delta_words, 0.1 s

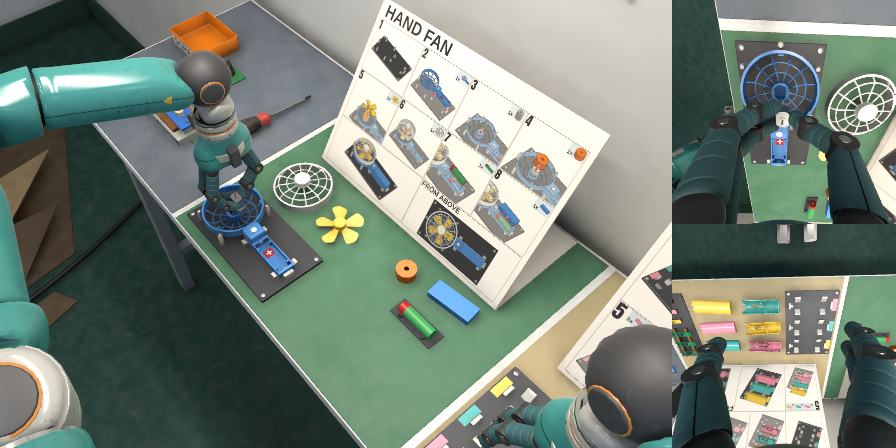R 174 600 155, 0 100 0, -65 0 76, 126, tips 0 -75 146, 12 74 147, -12 74 147. L -198 742 647, 0 100 0, 79 0 61, 7, tips 0 12 145, 12 -11 146, -12 -13 146. Base. Camera 814, -4 79 62, 100 5 0

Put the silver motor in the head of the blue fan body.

R right 0 L left 14 down 9 away 9 cw 1 close 7t500488495i500508497m500510496 B500500500
